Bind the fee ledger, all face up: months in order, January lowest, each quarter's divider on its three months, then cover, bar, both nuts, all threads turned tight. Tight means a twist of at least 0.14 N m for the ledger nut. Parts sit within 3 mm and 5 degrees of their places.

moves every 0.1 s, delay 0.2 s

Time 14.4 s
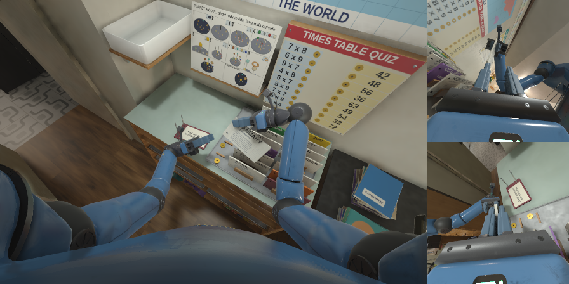C559 R517638359413545521545554571009e560646276 L500655351583444500459439433033e450647282

R489500504 L519487498
R495501501 L513491499500500500467
L506495500
hold
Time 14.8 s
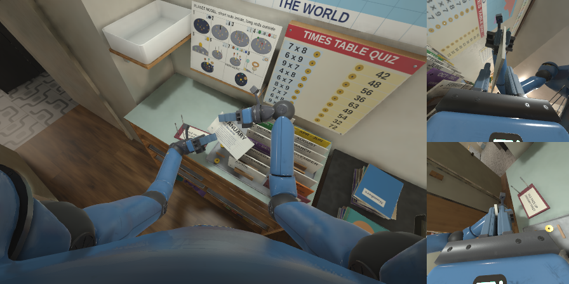C559 R508637362410539520541561568009e558646277 L507651351583444500459439433033e452648279

R500500501499500500500
hold
hold
hold
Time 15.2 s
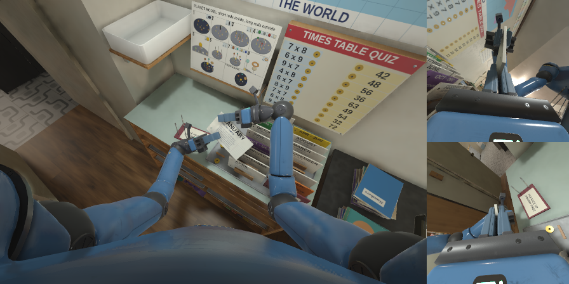C559 R507638362410539520542561567009e558646277 L509649351583444500459439433009e453648279

hold
hold
R500500500500500500520
hold
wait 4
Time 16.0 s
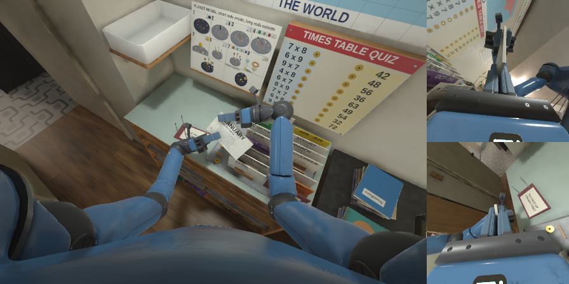C559 R507638362410539520541562567011e558646277 L509649351583444500459438433009e452648279

R501499499
R506497498 L497501500
R512495497 L493504501
R520496495502500498500 L486508505497498501500
